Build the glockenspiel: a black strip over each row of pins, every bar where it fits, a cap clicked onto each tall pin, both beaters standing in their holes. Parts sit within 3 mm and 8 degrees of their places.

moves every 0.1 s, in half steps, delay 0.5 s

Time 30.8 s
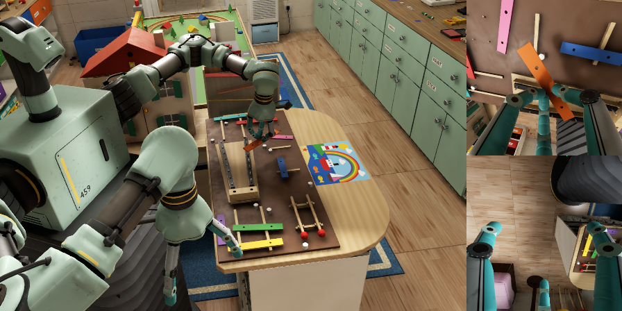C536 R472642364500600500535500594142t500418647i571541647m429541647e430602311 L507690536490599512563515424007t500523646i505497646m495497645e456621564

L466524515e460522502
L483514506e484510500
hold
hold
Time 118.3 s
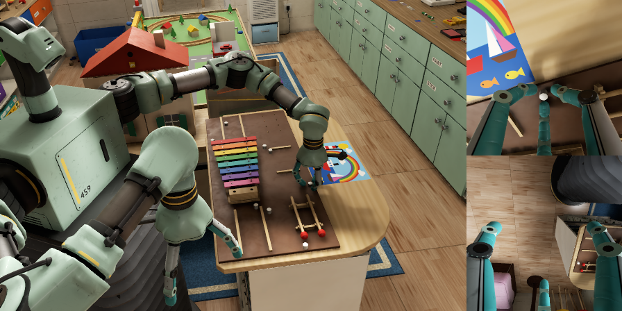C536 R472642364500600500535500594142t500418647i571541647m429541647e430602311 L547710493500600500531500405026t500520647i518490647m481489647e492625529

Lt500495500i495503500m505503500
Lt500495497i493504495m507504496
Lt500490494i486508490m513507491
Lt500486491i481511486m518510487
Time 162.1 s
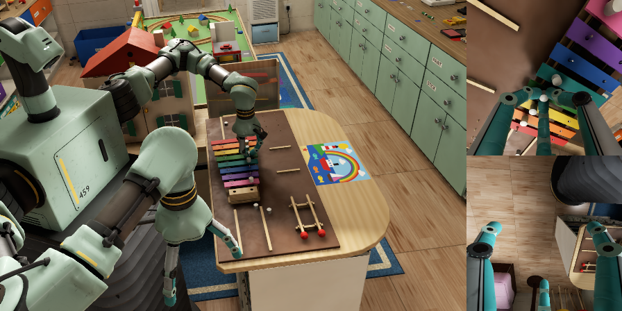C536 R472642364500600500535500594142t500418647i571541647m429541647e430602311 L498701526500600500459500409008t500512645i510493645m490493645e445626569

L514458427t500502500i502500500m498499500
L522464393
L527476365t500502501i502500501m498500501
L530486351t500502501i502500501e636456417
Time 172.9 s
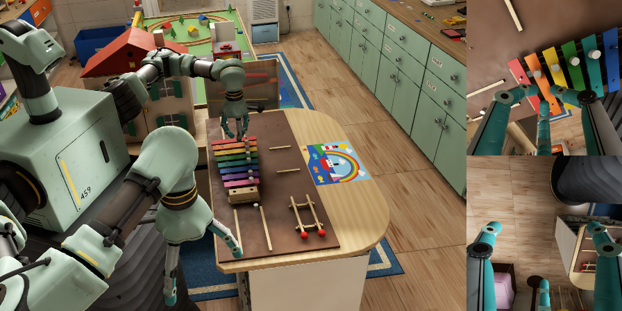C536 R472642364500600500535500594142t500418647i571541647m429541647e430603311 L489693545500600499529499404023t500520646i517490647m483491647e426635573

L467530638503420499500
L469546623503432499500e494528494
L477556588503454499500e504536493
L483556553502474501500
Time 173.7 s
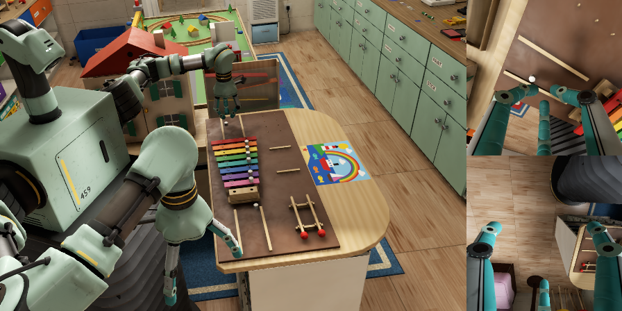C536 R472642364500600500535500594142t500418647i571541647m429541647e430603311 L479698590500600500594500465023t500520646i517490647m483491647e410641573

hold
hold
L499508502
L499516502
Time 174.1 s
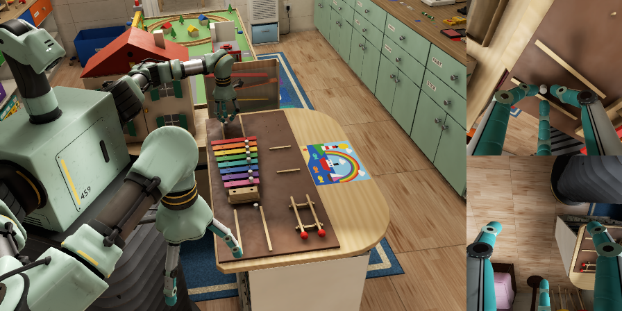C536 R472642364500600500535500594142t500418647i571541647m429541647e430603311 L478705595500600500596500472023t500520646i517490647m483491647e411645572

L497518501
L499514502
L501508505
L507502508
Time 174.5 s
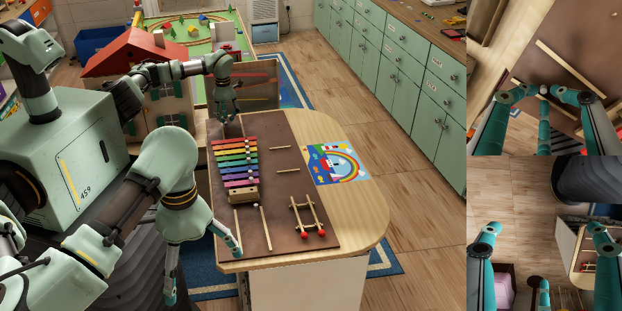C536 R472642364500600500535500594142t500418647i571541647m429541647e430603311 L477705595500600500596500472023t500520646i517490647m483491647e410645572

L512498511
L513496514
L510496510
hold
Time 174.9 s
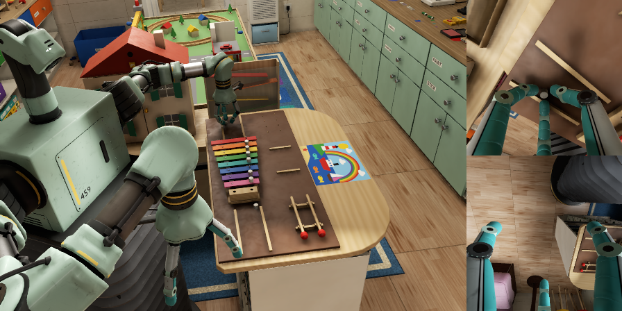C536 R472642364500600500535500594142t500418647i571541647m429541647e430603311 L478708595500600500596500472023t500520646i517490647m483491647e411646572

L498498499
L493502496
L492506493
L494508494
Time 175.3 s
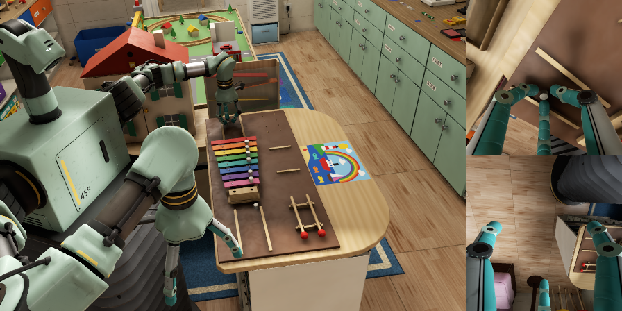C536 R472642364500600500535500594142t500418647i571541647m429541647e430603311 L479709597500600500596500472023t500520646i517490647m483491647e413646572

hold
L497502498
hold
hold
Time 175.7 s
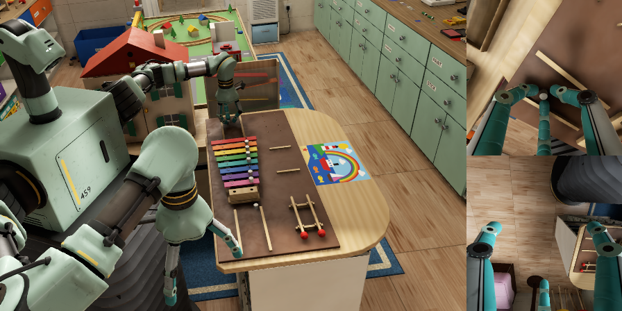C536 R472642364500600500535500594142t500418647i571541647m429541647e430603311 L480709597500600500596500472023t500520646i517490647m483491647e414646572

hold
Lt500496500i496502500m504502500
hold
L498496499t500495500i495503500m505502500
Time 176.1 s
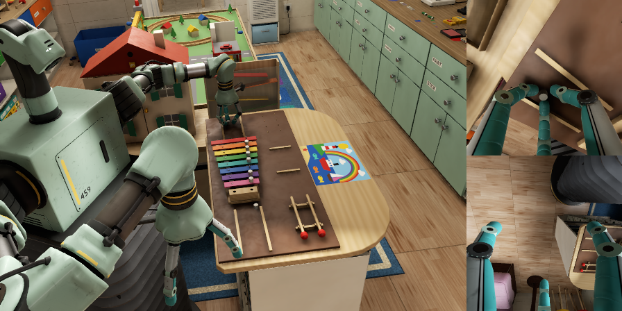C536 R472642364500600500535500594142t500418647i571541647m429541647e430603311 L479710597500600500596500472023t500520646i517490647m483491647e413647572

Lt500495500i495503500m505503500
Lt500495500i495503500m505503500
Lt500497500i499501500m501501500
Lt500496497i493504495m507504495
Lt500491494i486508491m514508491
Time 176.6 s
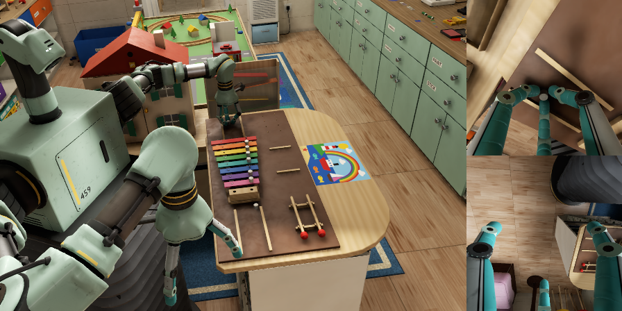C536 R472642364500600500535500594142t500418647i571541647m429541647e430603311 L479710597500600500596500472018t500517646i515491647m485492647e413647572

Lt500487492i482511488m518511488
Li483510489m517510489
hold
Li483509490
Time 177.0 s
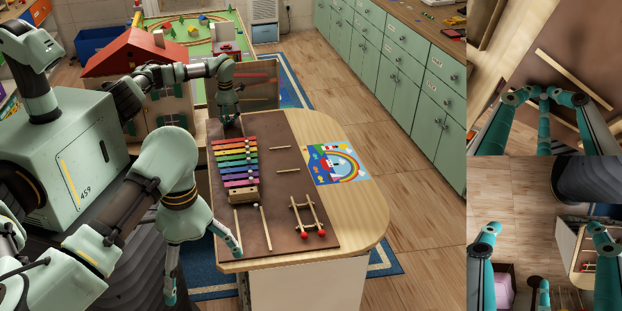C536 R472642364500600500535500594142t500418647i571541647m429541647e430603311 L479710597500600500596500472011t500513647i512493648m488493648e413647572

hold
hold
L498474496
L501446491e500482504
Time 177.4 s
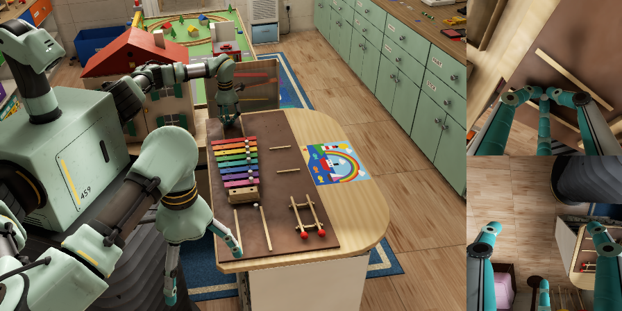C536 R472642364500600500535500594142t500418647i571541647m429541647e430603311 L479710597500600500596500472008t500512645i510494646m490494646e413647572

L508414470e502468508
L519396444e507462508
L532402408500502500500e517464507
L545422378500504500500e536472505
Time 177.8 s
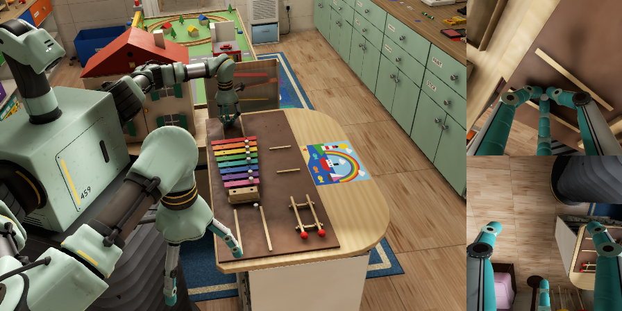C536 R472642364500600500535500594142t500418647i571541647m429541647e430603311 L479710597500600500596500472008t500512645i510494646m489494646e413647572

L552452357e546486501
L557476346499504502500e562498496
L556496347499504502500
L551510356
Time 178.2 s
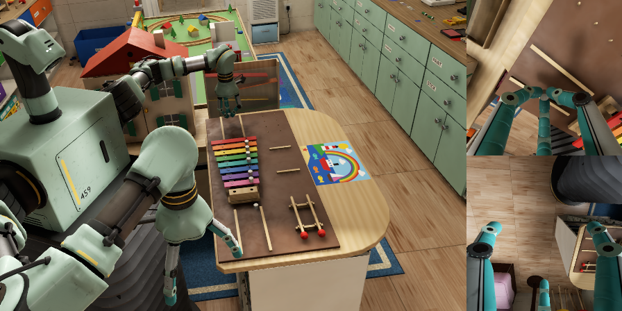C536 R472642364500600500535500594142t500418647i571541647m429541647e430603311 L481698592501600500596499472008t500512645i510494646m489494646e413643573

L539524388
L525532424498502499500e541488496
L511526460
hold
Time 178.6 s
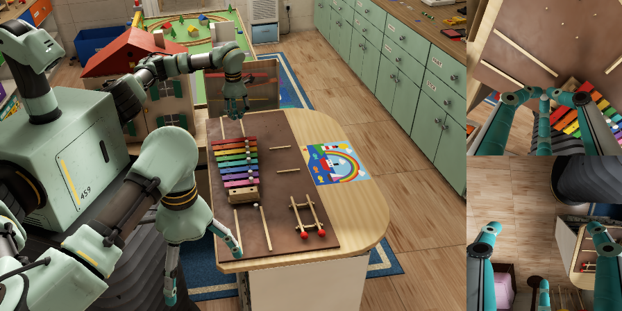C536 R472642364500600500535500594142t500418647i571541647m429541647e430603311 L490691570500600501596500470008t500512645i510494646m489494646e418640573

L500504493
hold
hold
hold
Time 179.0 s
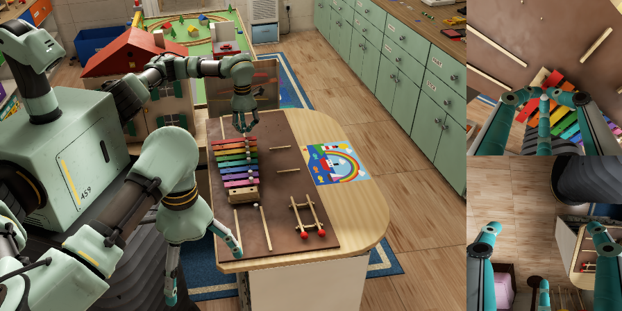C536 R472642364500600500535500594142t500418647i571541647m429541647e430603311 L496695554500600501595501469008t500512645i510494646m489494646e428639572

hold
L497498501
L497502501
L497504501
L498506499
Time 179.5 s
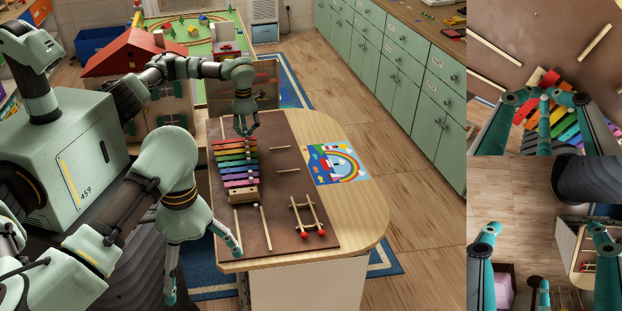C536 R472642364500600500535500594142t500418647i571541647m429541647e430603311 L497696552500600500595500469008t500512645i510494646m489494646e429638572

L498506499t500488494m517508490e504492500
L497508498e504490500
L497508498e504490500
L497508498e504492500
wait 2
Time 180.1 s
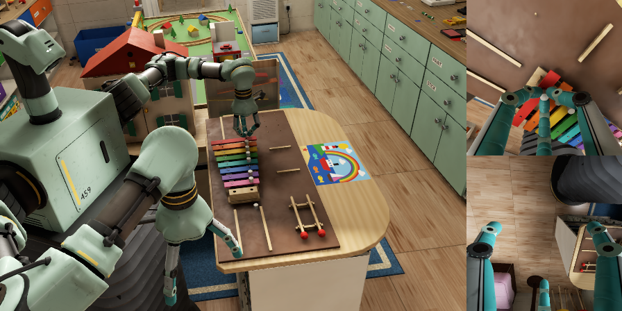C536 R472642364500600500535500594142t500418647i571541647m429541647e430603311 L497697552500600500595500469008t500512645i510494646m489494646e429639572

hold
hold
L498502499t500486492i480510487m519511487
L498510499t500482490i476513483m524514483
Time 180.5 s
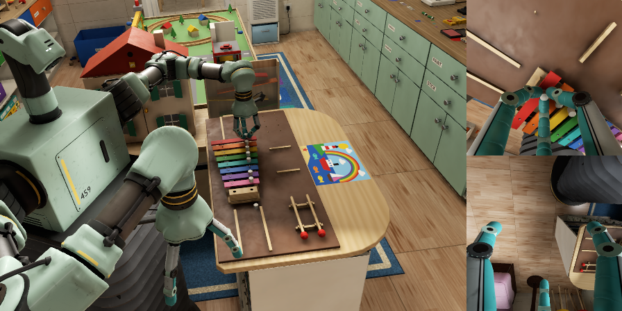C536 R472642364500600500535500594142t500418647i571541647m429541647e430603311 L497699552500600500595500469008t500512645i510494646m490494646e429637572

L498516499t500481489i475513482m524514482
L498518499m525514482
L496518500
hold
